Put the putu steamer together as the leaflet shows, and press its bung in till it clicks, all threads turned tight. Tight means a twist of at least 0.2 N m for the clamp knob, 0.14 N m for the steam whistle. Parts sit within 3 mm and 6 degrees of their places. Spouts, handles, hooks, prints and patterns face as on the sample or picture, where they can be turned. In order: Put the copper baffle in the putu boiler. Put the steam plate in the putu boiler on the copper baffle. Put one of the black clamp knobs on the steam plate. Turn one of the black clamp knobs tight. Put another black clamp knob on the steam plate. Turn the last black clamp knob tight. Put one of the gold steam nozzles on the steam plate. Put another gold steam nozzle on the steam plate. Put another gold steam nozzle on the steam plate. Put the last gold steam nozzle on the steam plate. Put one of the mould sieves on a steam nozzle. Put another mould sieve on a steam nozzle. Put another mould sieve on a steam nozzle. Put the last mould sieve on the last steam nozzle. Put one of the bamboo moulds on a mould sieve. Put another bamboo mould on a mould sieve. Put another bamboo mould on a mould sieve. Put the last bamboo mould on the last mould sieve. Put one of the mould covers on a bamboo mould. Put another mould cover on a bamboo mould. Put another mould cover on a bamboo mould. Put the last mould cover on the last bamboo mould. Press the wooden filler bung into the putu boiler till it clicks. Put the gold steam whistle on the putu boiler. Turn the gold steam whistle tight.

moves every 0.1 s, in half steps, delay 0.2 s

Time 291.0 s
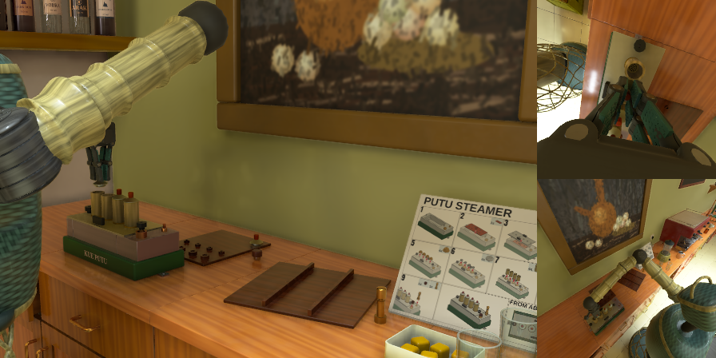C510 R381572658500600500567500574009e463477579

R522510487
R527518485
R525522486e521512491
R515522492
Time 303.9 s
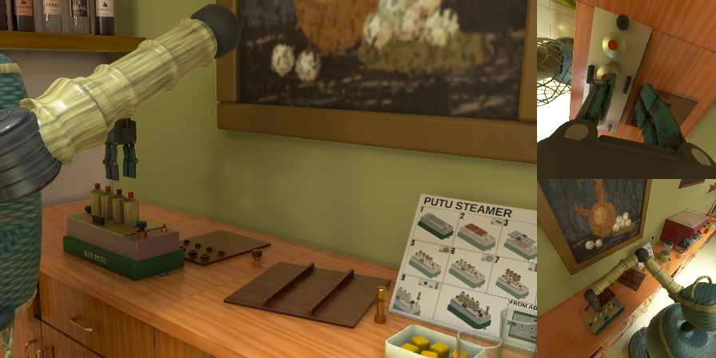C510 R397572662500600500567500574044e470479575

R603532481e556522455
R603532481e552520456
R600532482e550522456
R600534482e548524455
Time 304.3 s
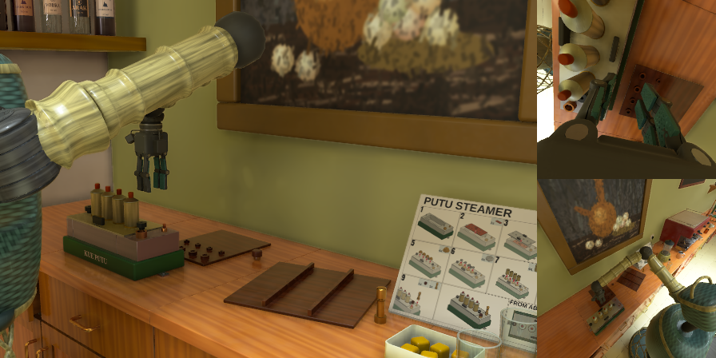C510 R420580658500600500567500574044e484484565

R602534483e546524455
R605534481e543526456
R602534483e539524455
R602532483e537526456
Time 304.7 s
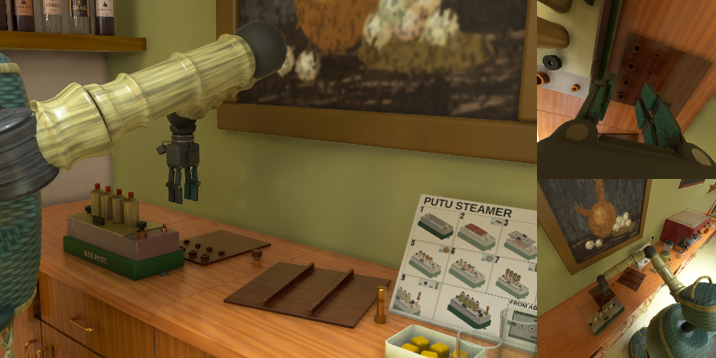C510 R443587654500600500567500574044e495489555

R602532483e535526458
R603532481e532526459
R603534481e530526460
R600534482e529532462
